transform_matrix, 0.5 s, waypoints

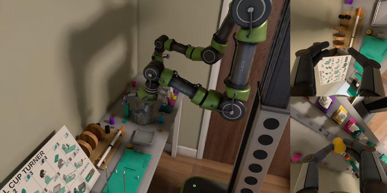R 513 -385 977, -17 19 -97, -66 71 26, 20, tips 0 -19 145, 12 19 146, -12 18 146. L 506 201 1088, 71 0 -71, -71 0 -71, 47, tips 0 33 145, 12 -31 147, -12 -31 147. Base. Camera 157 1104 1751, 25 -81 -53, -95 -30 2
right matrix: -0.735 -0.656 -0.171 0.513 -0.678 0.710 0.189 -0.385 -0.003 0.255 -0.967 0.977; gripper: 0.020; thumb: 0.000 -0.019 0.145; index: 0.012 0.019 0.146; middle: -0.012 0.018 0.146
left matrix: 0.000 -0.705 0.709 0.506 -1.000 -0.001 -0.001 0.201 0.001 -0.709 -0.705 1.088; gripper: 0.047; thumb: 0.000 0.033 0.145; index: 0.012 -0.031 0.147; middle: -0.012 -0.031 0.147
base: 0.000 0.000 0.000

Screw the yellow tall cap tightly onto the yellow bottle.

right matrix: -0.642 -0.743 -0.187 0.430 -0.766 0.622 0.160 -0.394 -0.003 0.246 -0.969 0.945; gripper: 0.005; thumb: 0.000 -0.009 0.141; index: 0.012 0.011 0.144; middle: -0.012 0.010 0.143
left matrix: 0.000 -0.705 0.709 0.506 -1.000 -0.002 -0.001 0.201 0.002 -0.709 -0.705 1.088; index: 0.012 -0.032 0.146; middle: -0.012 -0.032 0.146
